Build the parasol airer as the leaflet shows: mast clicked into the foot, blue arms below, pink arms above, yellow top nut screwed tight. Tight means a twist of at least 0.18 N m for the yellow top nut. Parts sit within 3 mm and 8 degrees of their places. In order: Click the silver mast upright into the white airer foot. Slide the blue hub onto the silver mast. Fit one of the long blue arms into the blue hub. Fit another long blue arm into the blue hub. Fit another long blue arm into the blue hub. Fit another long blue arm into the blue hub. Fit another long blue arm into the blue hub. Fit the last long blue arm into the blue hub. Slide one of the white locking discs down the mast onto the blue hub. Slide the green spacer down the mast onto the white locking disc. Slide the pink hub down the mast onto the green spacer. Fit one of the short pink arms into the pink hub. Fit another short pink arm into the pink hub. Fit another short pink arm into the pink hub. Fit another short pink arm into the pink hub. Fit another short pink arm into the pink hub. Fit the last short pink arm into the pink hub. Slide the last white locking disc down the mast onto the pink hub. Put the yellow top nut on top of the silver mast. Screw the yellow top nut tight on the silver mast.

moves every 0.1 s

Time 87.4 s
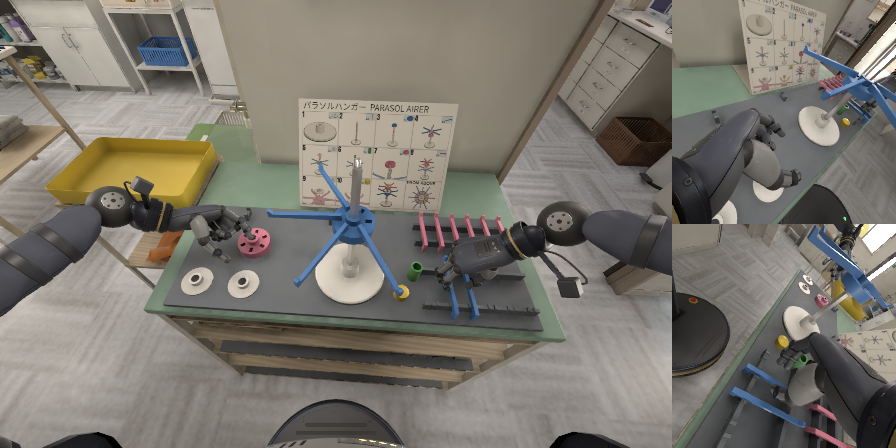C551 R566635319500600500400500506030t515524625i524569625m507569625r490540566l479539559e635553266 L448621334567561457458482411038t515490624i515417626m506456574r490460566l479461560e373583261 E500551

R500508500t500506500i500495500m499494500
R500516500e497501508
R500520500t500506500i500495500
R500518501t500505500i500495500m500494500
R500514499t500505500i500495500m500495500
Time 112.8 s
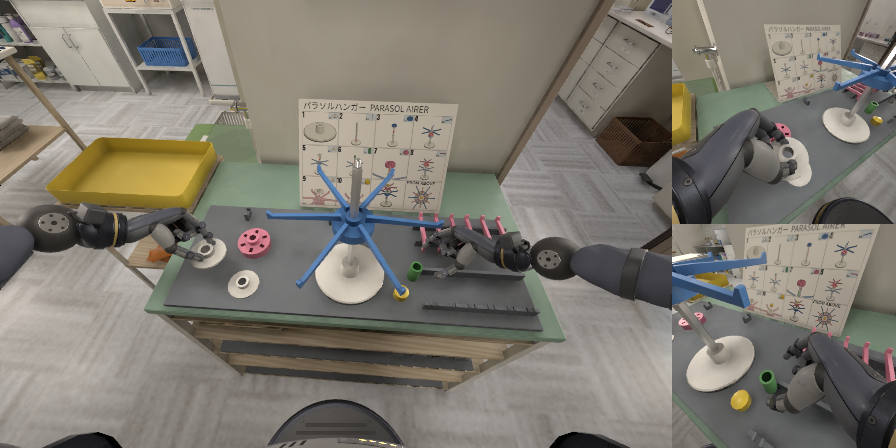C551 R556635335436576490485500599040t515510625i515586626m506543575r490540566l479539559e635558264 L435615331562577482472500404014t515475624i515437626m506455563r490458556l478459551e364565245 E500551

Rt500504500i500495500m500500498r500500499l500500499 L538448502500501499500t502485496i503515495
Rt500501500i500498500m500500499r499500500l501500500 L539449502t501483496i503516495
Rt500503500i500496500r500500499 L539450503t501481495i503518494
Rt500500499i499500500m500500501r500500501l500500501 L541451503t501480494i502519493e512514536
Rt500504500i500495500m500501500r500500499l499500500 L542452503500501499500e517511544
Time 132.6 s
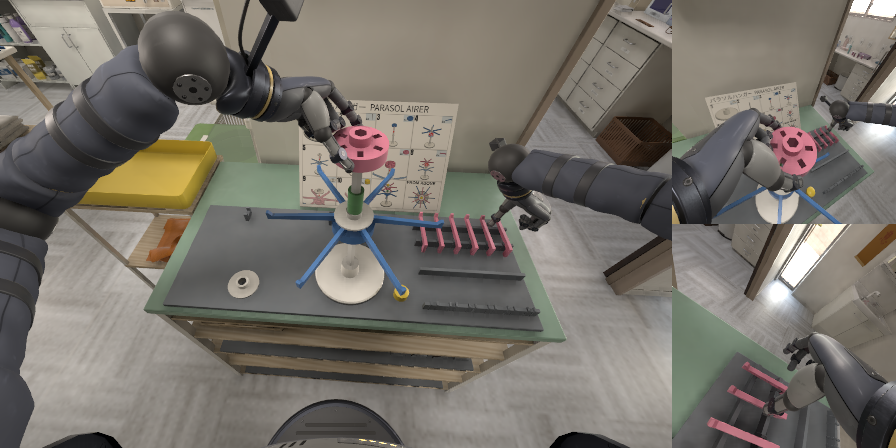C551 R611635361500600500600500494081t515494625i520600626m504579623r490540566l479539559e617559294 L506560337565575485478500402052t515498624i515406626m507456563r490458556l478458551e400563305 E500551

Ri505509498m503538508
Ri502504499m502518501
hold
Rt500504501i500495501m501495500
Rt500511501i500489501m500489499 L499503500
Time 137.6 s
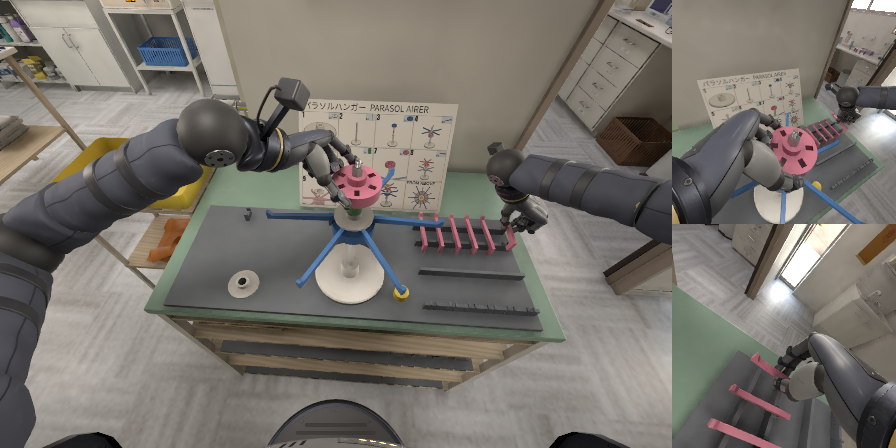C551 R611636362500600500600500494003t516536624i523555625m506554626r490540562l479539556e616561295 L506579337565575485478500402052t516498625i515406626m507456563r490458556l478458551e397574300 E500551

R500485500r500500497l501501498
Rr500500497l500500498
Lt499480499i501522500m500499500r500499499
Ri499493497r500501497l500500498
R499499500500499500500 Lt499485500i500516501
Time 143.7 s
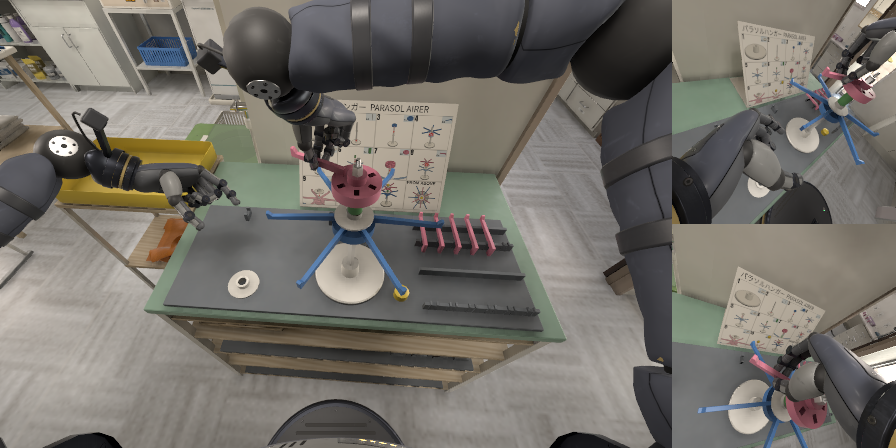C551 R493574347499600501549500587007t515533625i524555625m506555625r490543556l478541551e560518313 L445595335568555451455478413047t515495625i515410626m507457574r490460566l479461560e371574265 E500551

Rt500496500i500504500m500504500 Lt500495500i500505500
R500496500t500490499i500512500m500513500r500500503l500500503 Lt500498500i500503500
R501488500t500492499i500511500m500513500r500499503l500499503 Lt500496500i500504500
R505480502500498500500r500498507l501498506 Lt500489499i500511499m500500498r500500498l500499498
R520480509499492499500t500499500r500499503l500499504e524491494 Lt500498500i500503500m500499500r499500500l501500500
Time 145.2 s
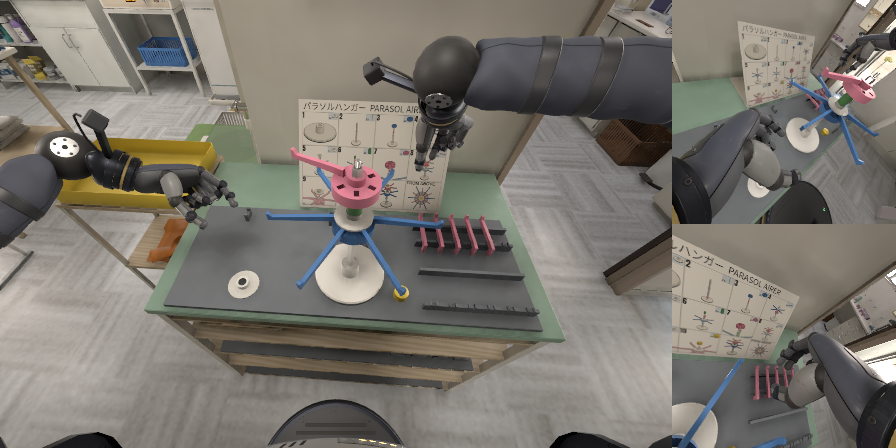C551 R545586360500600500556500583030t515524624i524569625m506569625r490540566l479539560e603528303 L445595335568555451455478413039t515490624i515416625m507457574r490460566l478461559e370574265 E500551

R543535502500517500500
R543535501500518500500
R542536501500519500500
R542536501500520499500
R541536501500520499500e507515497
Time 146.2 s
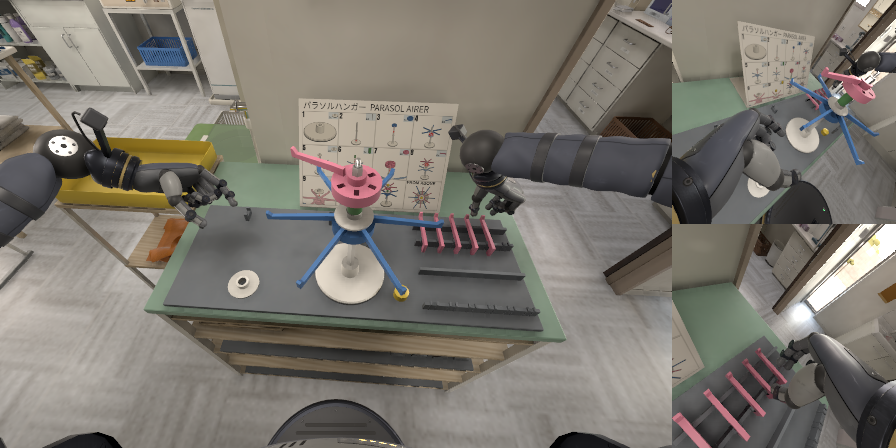C551 R590625362500600499598500521030t515524624i524569625m506569625r490540566l479539560e613548298 L445595335568555451455478413039t515490624i515416625m507457574r490460566l478461559e371574265 E500551

R530529501500522500500
R521521501501517500500e495509505
R513513500501511500500e496505503
R506505500500505499500
hold
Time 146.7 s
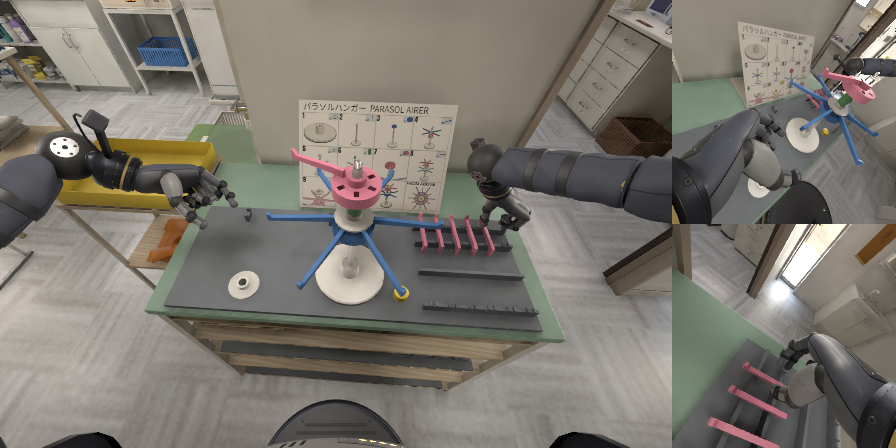C551 R600636362500600500600500494030t515524624i524569625m506569625r490540566l479539560e611554300 L445595335568555451455478413039t515490624i515416625m507457574r490460566l478461559e371574265 E500551

R500500500500500500500
R500499500
R500501500t500504500i500497500m500496500
R500508500i500496500
R500515500t500504500m500495500
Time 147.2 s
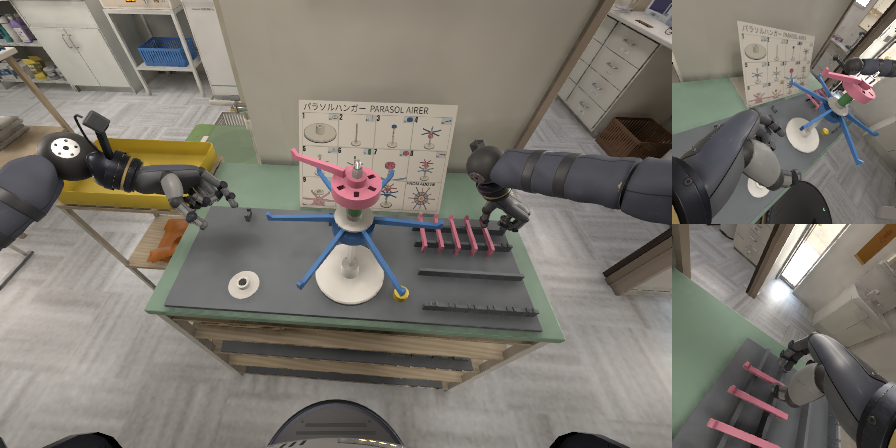C551 R600637362500600500600500494024t515527624i524566625m506567625r490540566l479539560e611555301 L445596335568555451455478413039t515490624i515416625m507457574r490460566l478461559e371574265 E500551

R500519500t500504500i500496500m500495500
R499519500t500504500i500496500m500495500
R499514500m500495500
R500508499t500504500i500496500m500495500
R500504499t500504500i500496500m500495500
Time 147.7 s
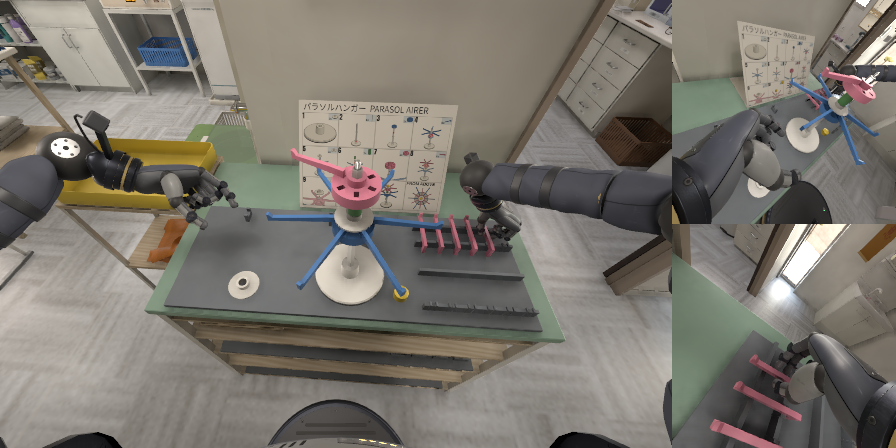C551 R600645362500600500600500494013t515532624i524561625m506559625r490540566l479539560e609559301 L445596335568555451455478413039t515490624i515416625m507457574r490460566l478461559e371574265 E500551

Ri500496500m500495500
R500500500t500504500i500496500m500495500
Rt500504500i500496500m500497500
Rt500499500i500496500m500500499
Ri500495500m500501499
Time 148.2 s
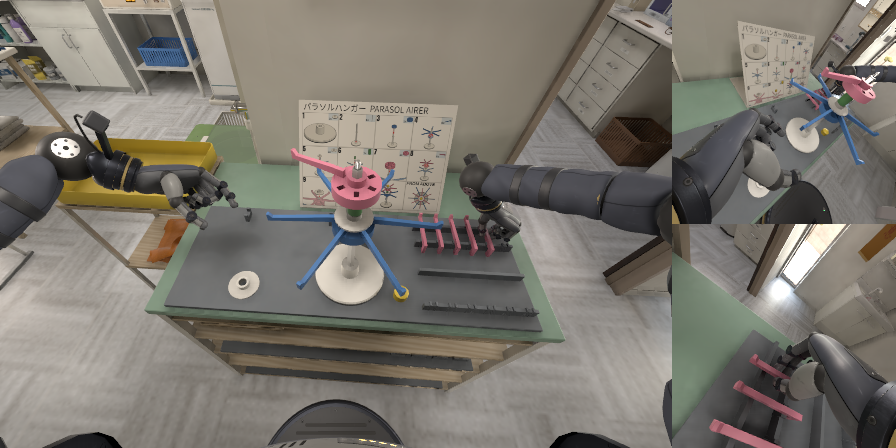C551 R600646362500600500600500494006t515535625i524556625m506556626r490540566l479539560e609560302 L445596335568555451455478413039t515490624i515416625m507457574r490460566l478461559e371574265 E500551

Rt500505498i499499499m500496498
Rt501513496i499498498m500494498r500501498l500501498
Rt502518495i498497498m500492498r500500497l501500497
R500498500i499495498m500493497
R500489500t501514496i498493498m499492497r500500497l501500497
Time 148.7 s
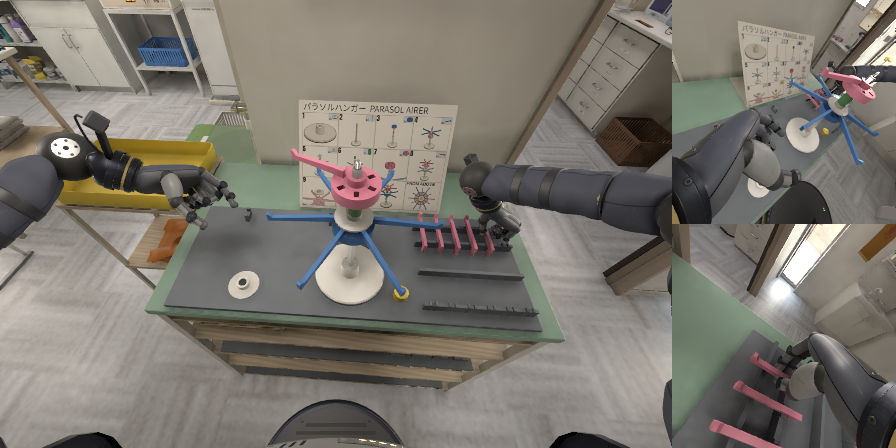C551 R600646362500600500600500494003t516537624i524556625m507555626r490540563l479539557e609560302 L445596335568555451455478413039t515490624i515416625m507457574r490460566l478461559e371574265 E500551

R500479500m499491495r500500497
R500474500l500500498e506485496
R500475500i499493497m500492496r500500497l500500498e504486498
R500485500e502491499
R500495500t500514495r500501497l500501498
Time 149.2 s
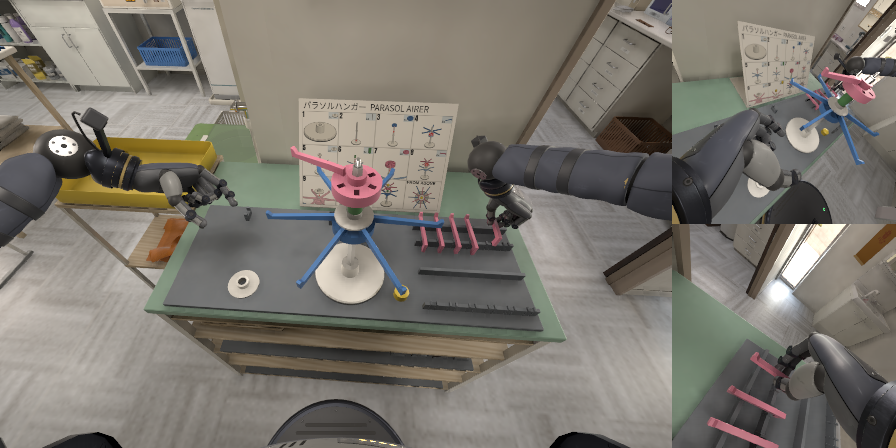C551 R600633362500600500600500494003t516537625i523555625m507554625r491540559l479539554e611552300 L445594336568555451455478413039t515490624i515416625m507457574r490460566l478461559e371574265 E500551

hold
hold
R496495497500496500500i499494498r499501499l500501499
R491489494500492500500
R483479489500486500500
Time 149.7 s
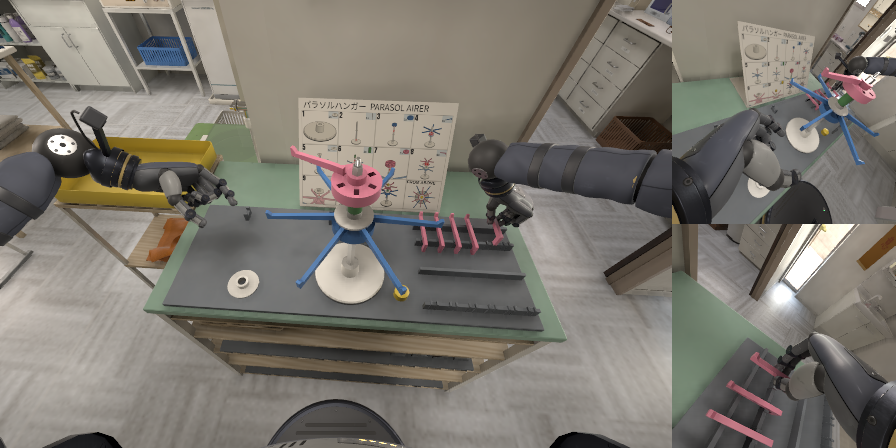C551 R598631361500600500600500500003t516537624i524556625m507554625r490541557l479541552e613551299 L445594335568555451455478413039t515490624i515416625m507457574r490460566l478461559e371574265 E500551

R475471484500480500500r500501499l500501499
R470465480500477500500
R468462479500477500500
R466462480500478500500e508480489
R465463480500479500500e503480493
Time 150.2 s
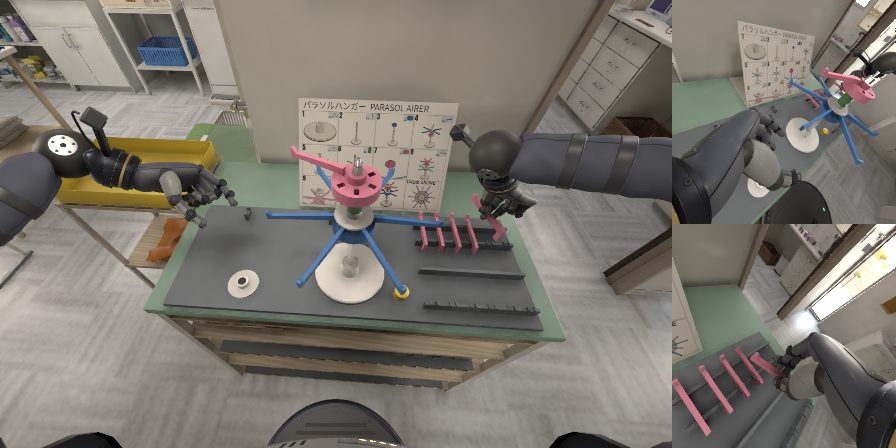C551 R582613351500600500592500540003t516537624i524556625m507554625r490542556l478542551e619542292 L445595335568555451455478413039t515490624i515416625m507457574r490460566l478461559e371574265 E500551

R464462480499479500500e502481494
R464462480499479500500e500482495
R463462480500480501500
R462463479499480501500
R461464480499480500500
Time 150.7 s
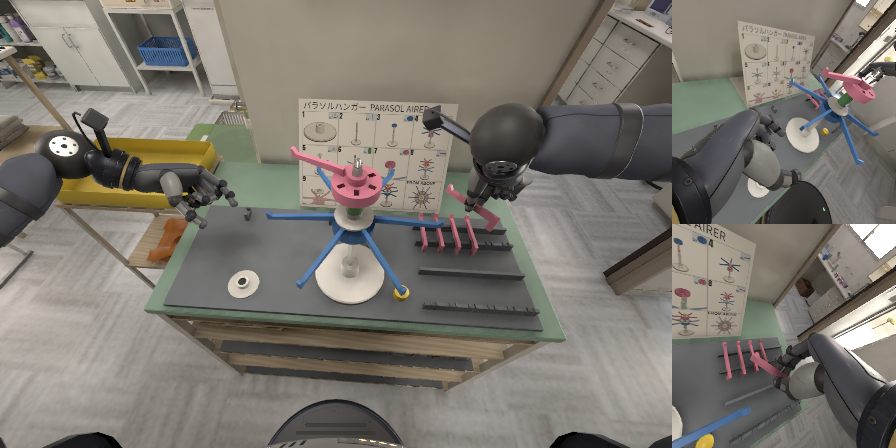C551 R562592339500600500570500572003t516537624i524555625m507554625r490542556l478542551e618532290 L445595335568555451455478413039t515490624i515416625m507457574r490460566l478461559e371574265 E500551

R460465480500480500500
R459466480500480500500e487478505
R459467481499480500500e484476505
R457469482499479500500e482478507
R456471482499478501500m498491496r500501499e481480507
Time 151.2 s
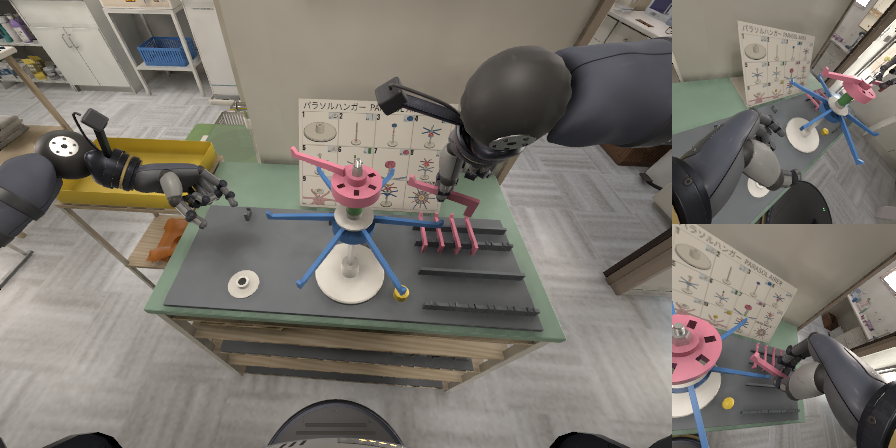C551 R540574329501600500538500593003t516537624i524555625m507554625r490542556l478542551e610520293 L445595335568555451455478413039t515490624i515416625m507457574r490460566l478461559e371574265 E500551

R455474483500478501500e479481508
R453477484500477501500e477484509
R452481487499476500500e475488511
R451485491499476500500e474492514
R450491498500474501500e474497515
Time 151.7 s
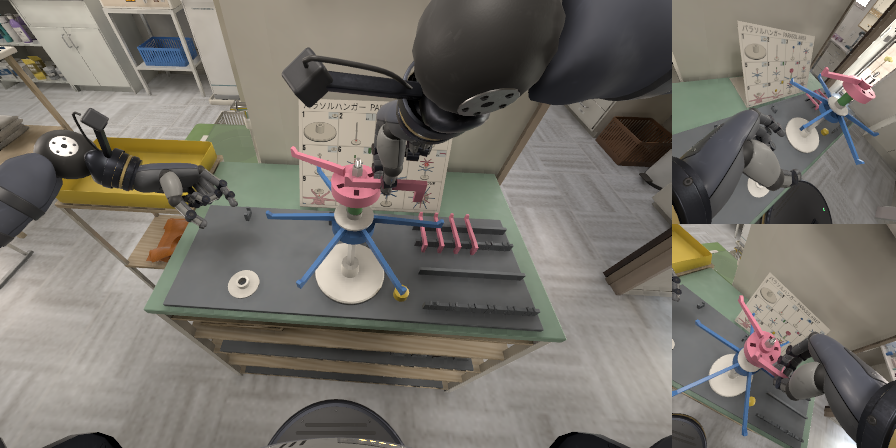C551 R515562321501600500495500600003t516537624i524556625m505554625r490543556l478542551e597512299 L445595336568555451455478413039t515490624i515416625m507457574r490460566l478461559e371574265 E500551

R451497504500473501500
R457506512502474500500
R464513518503477500500
R475514517503483500500
R486510512502489500500
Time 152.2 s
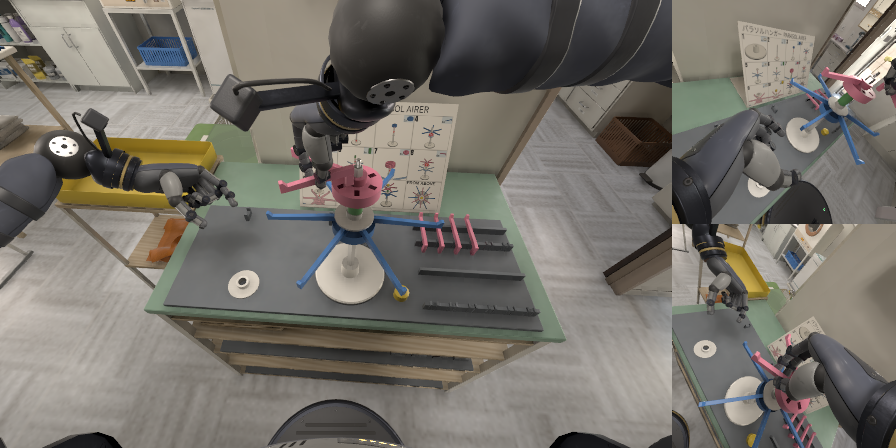C551 R494565325502600502455498589003t516537624i524556625m505554625r490543556l478542551e586517307 L445595335568555451455478413039t515490624i515416625m507457574r490460566l478461559e371574265 E500551

R495505506501495500500
hold
R501500500501500501500
hold
hold
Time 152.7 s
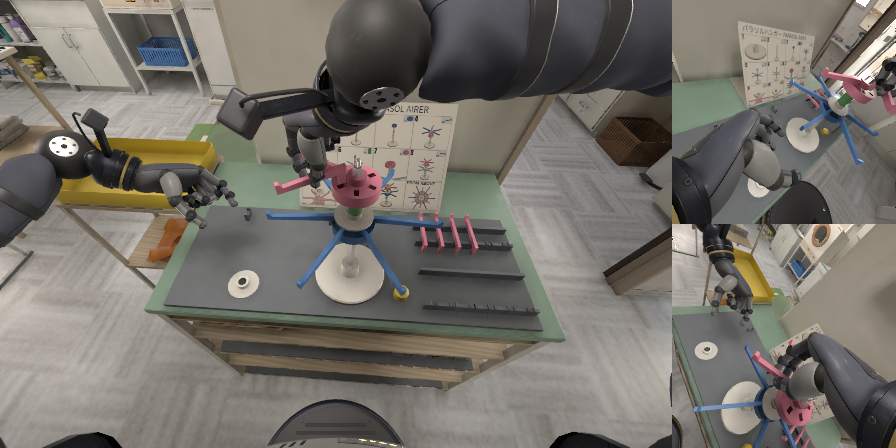C551 R492567328501600504448497586003t516537624i524556625m505554625r490543556l478542551e585519308 L445595335568555451455478413039t515490624i515416625m507457574r490460566l478461559e371574265 E500551

R500503501499498500500t499514495i499494498
R499505502498496501500
R500504501
R501503500
R500504500
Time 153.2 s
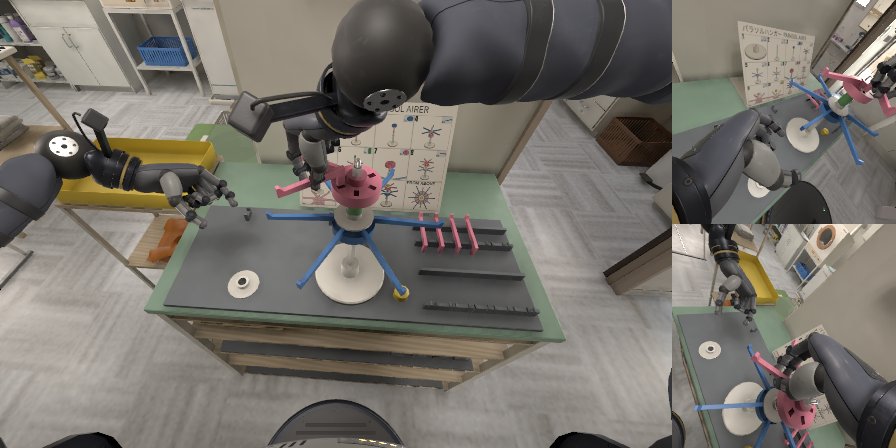C551 R491568328500600503445498584003t515537624i524555625m505554625r490543556l478542551e586521308 L445595335568555451455478413039t515490624i515416625m507457574r490460566l478461559e371574265 E500551

R500505500
R500505500
R500505500
R500504500
hold
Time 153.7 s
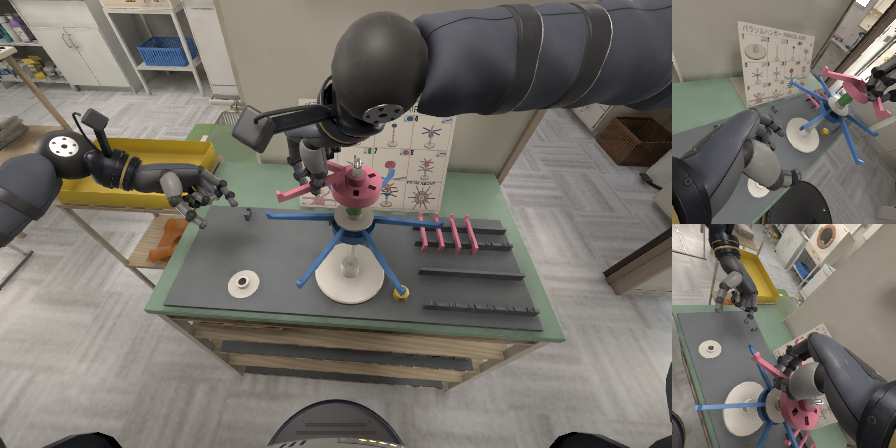C551 R491571328500600503446498584003t515537624i524556625m505554625r490543556l478542551e586522309 L445595335568555451455478413039t515490624i515416625m507457574r490460566l478461559e371574265 E500551

hold
hold
R500501500499501502500
R501502500499501504500
R501504500499501503500
R500506500
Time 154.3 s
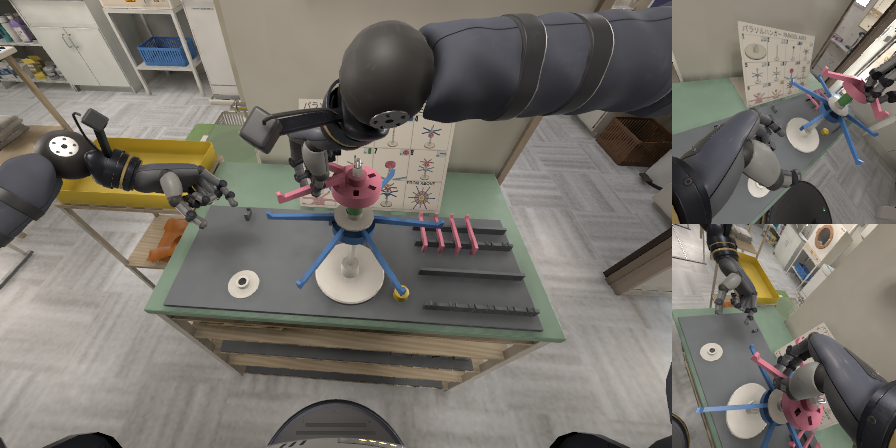C551 R491572328496600501447497585003t515537624i524555625m505554625r490543556l478542551e588524309 L445595335568555451455478413039t515490624i515416625m507457574r490460566l478461559e371574265 E500551

R499506500
R499506500501500499500t499513495m500492495
R500504500
hold
hold
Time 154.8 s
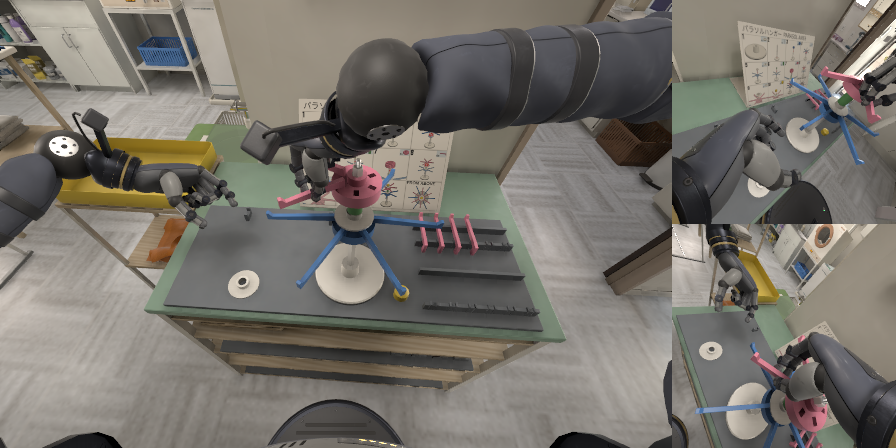C551 R491575328497600502447497585003t515536624i524555625m505553625r490543556l478542551e587525310 L445595335568555451455478413039t515490624i515416625m507457574r490460566l478461559e371574265 E500551

Rt499510497i499496498m500494497
R500499500t500504499i500499499m500498499e500497499
R500498500t500499500i500501500m500501500e500497499
Rt500498500i500502500m500502500e500497499
R500498499t500497500i500503500m500503500
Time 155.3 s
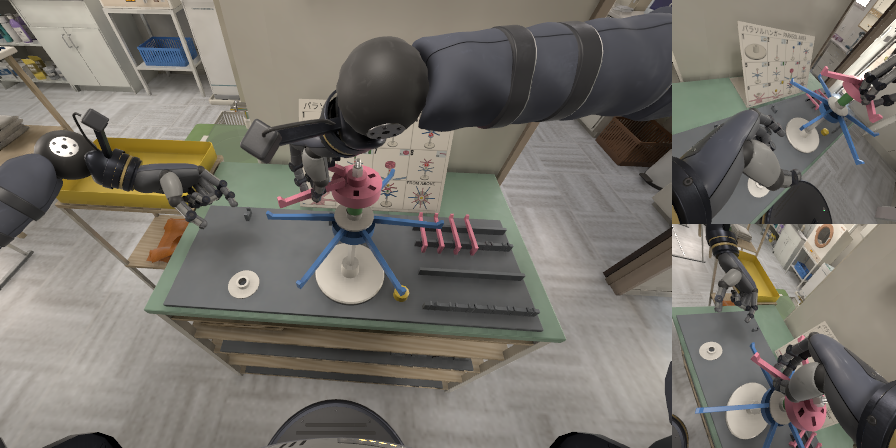C551 R491574328497600502447497585007t515534625i524557625m505555625r490543556l478542551e587524309 L445595335568555451455478413039t515490624i515416625m507457574r490460566l478461559e371574265 E500551

R500496500t500496500i500504500m500504500
R501487500t500490499i500512500m500513500r500498504l501498502
R504477502499502500500t500492500r500499503l501497503
R514468508499508499500m501509500r500498507l500498505
R526465515498514497500r500499504
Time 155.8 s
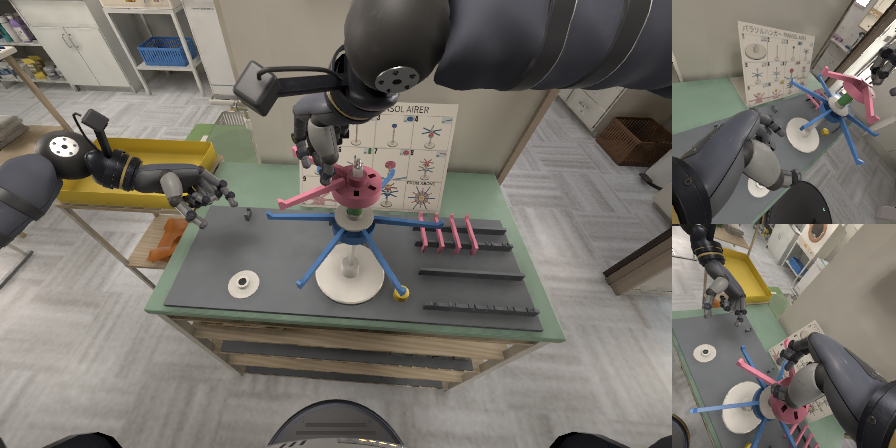C551 R496563331498600501454498589029t515525624i524569625m506568625r490541561l478539555e589520307 L445595335568555451455478413039t515490624i515416625m507457574r490460566l478461559e371574265 E500551

R538470519498519498500l500500502
R545480519499522499500r500500502l501500502e521489483
R549495518500524500500e523495483
R550508517500524500500r500500502
R548519515500523499500r500500502l500500502
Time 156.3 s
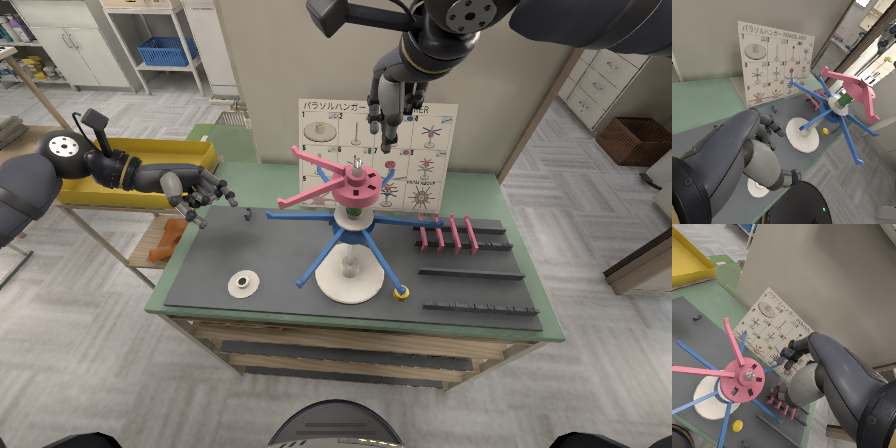C551 R520559341499600500494500600030t515524624i524569625m506569625r490540564l479539558e600517299 L445595336568555451455478413039t515490624i515416625m507457574r490460566l478461559e371574265 E500551

R545527514500522499500
R543533514500522499500r500500502l500500502
R541535513500522499500e515514495
R540537511500521500500e514513494
R539538511500521500500e513517496
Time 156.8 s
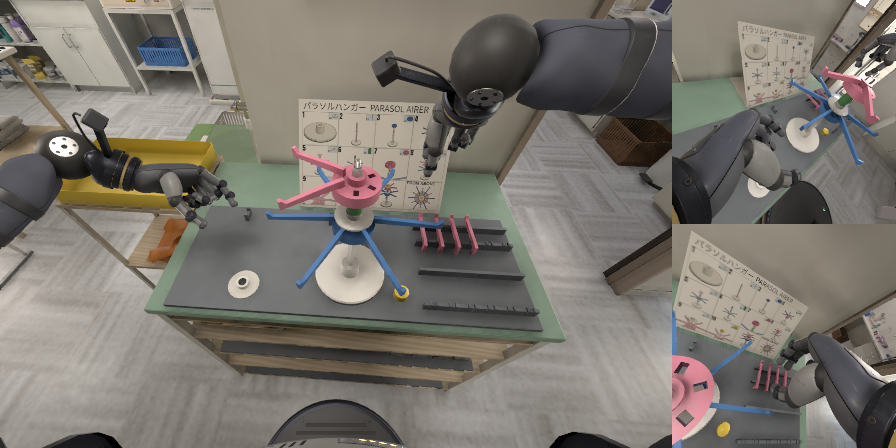C551 R543578348499600500535501594030t515524624i524569625m506569625r490540566l479539560e610525295 L445595335568555451455478413039t515490624i515416625m507457574r490460566l478461559e371574265 E500551

R538540511500521499500e510520499
R537541511500521499500e508520500
R536541511500522500500e505518501
R536541510501522500500
R535541509501522499500
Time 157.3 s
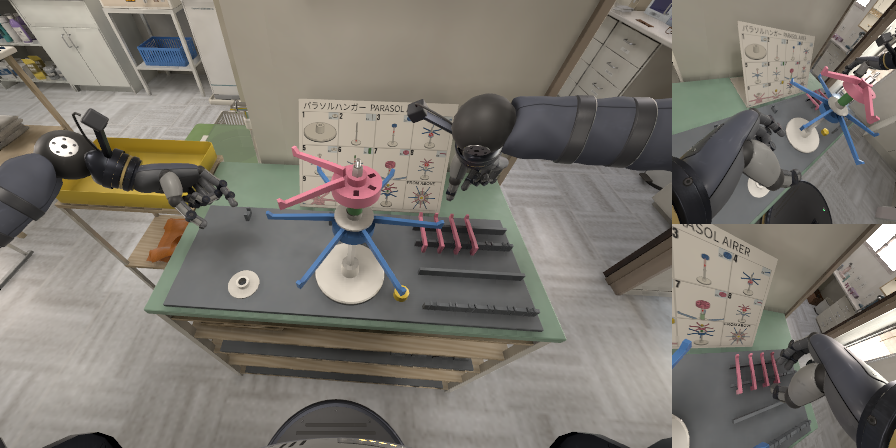C551 R563600354500600500569500572030t515524624i524569625m506569625r490540566l479539560e614535295 L445595335568555451455478413039t515490624i515416625m507457574r490460566l478461559e371574265 E500551

R534541509500523499500
R533541510500524500500
R532541510500525500500e496518507
R530540510500526500500e491516510
R528538509500527500500e490520511
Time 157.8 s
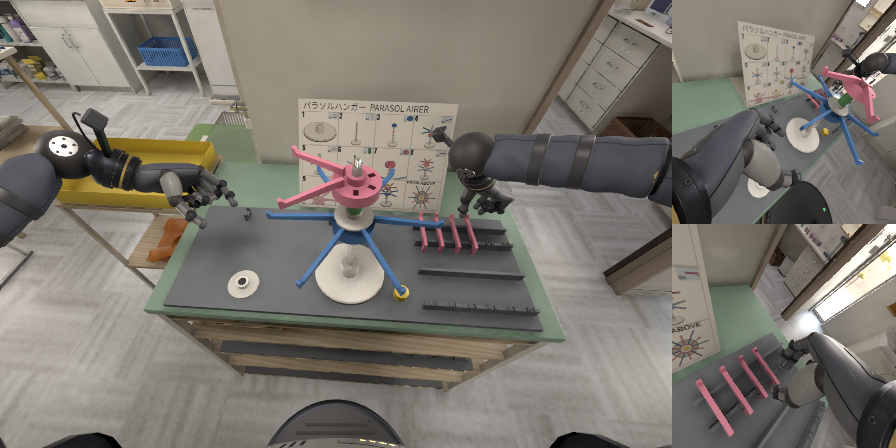C551 R580622359499600500595501533030t515524624i524569625m506569625r490540566l479539560e613545299 L445594335568555451455478413039t515490624i515416625m507457574r490460566l478461559e371574265 E500551

R526535509500528500500e488522511
R523531508501528499500
R516524505500521499500
R509513504500513500500
R504506502501506500500
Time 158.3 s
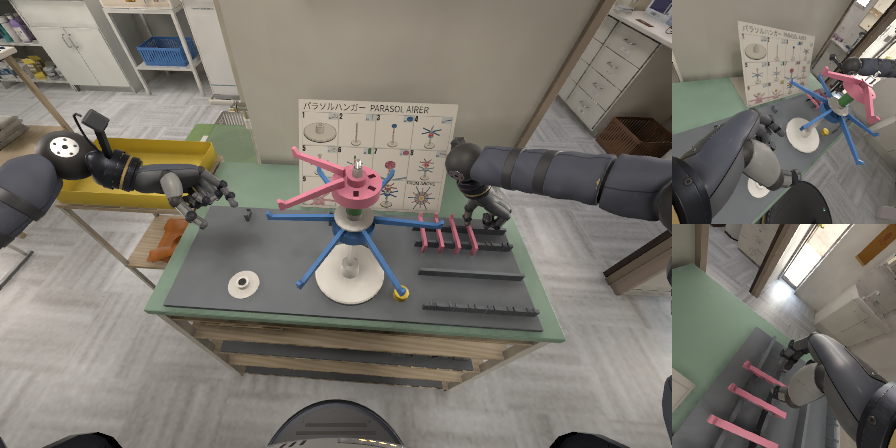C551 R590635363500600500600500494030t515524624i524569625m506569625r490540566l479539560e607556303 L445595335568555451455478413039t515490624i515416625m507457574r490460566l478461559e371574265 E500551

R502501500
R500499499500500500500
hold
R500501500t500505500i500497500m500497500
R500508500i500496500m500496500
R500515500t500505500m500496500
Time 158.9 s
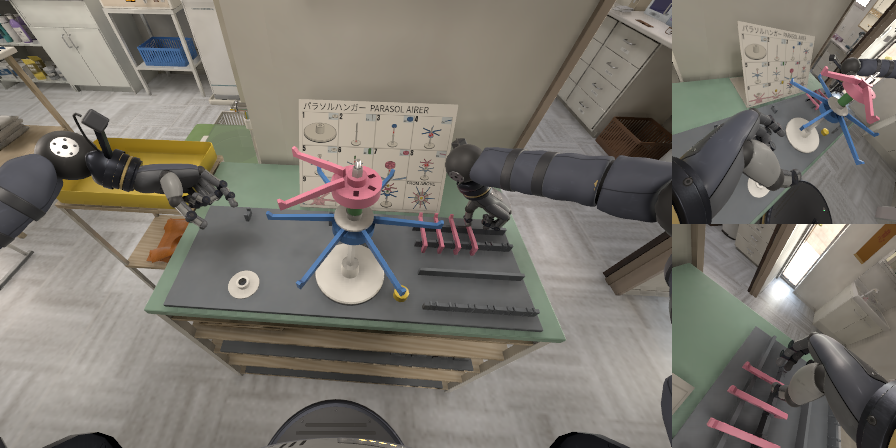C551 R590637363500600500600500494024t515528625i524567625m506567625r490540566l479539560e607557304 L445595335568555451455478413039t515490624i515416625m507457574r490460566l478461559e371574265 E500551

R500519500t500505500i500496500m500496500
R500519500t500504500i500496500m500496500
R500514500t500505500i500496500m500496500
R500509500t500505500i500496500m500496500
Rt500505500i500496500m500496500
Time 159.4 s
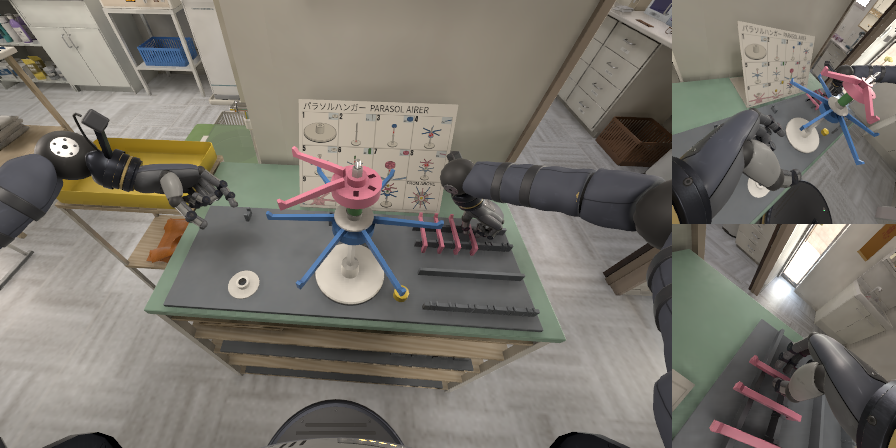C551 R590645363500600500600500494012t515534625i524561625m506561625r490540566l479539560e605562304 L445595335568555451455478413039t515490624i515416625m507457574r490460566l478461559e371574265 E500551

Rt500505500i500496500m500496500
Rt500505500i500496500m500496500
Rt499500500i499495500m500495500
Rt500504498i499499499m500499499
Rt501510496i499497498m500497498r500500498l500500498
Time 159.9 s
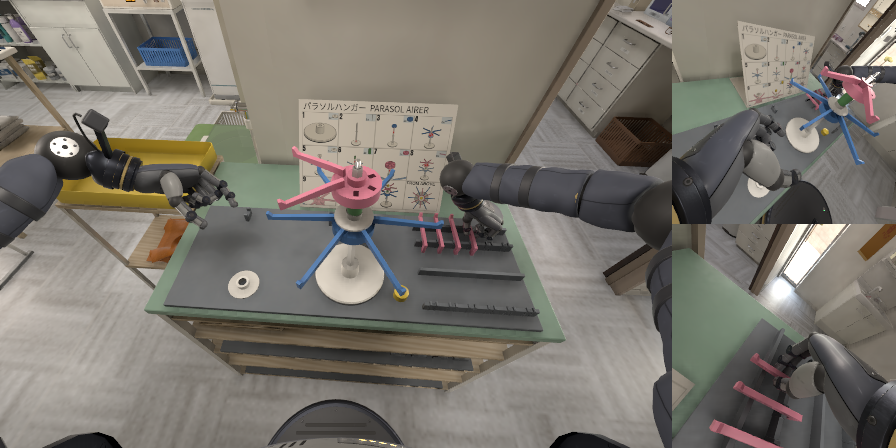C551 R590645363500600500600500494005t515536625i524557626m506556626r490540566l479539560e605562305 L445595335568555451455478413039t515490624i515416625m507457574r490460566l478461559e371574265 E500551

Rt502517494i499496498m500496497r500500497
Rm500494497l501500497
Rt501513495i499494498r500500497l501501497
R500498500m499494497r500500497
R500489500l500500498e502492500
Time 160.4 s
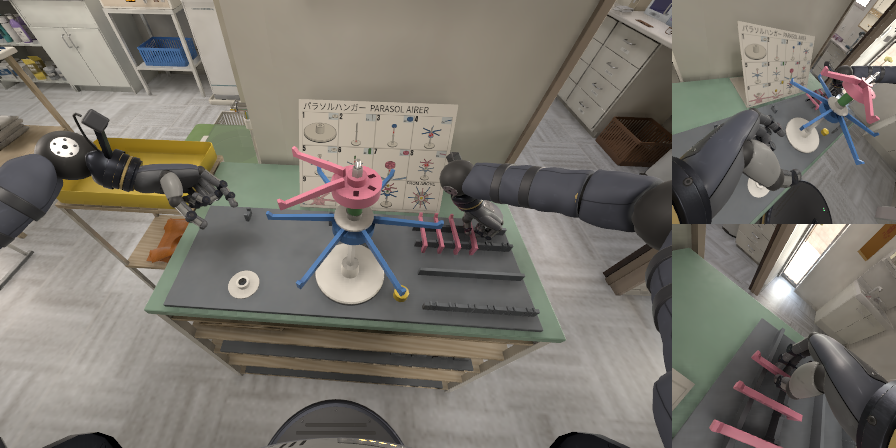C551 R590645363500600500600500494003t516539624i524558625m507557625r491540563l479540556e605562305 L445595335568555451455478413039t515490624i515416625m507457574r490460566l478461559e371574265 E500551

R500479500r499500497l500500498e504486499
R500474499e506485497
R500475500r500500497l500501498
R500485500
Rr500501498l500501498
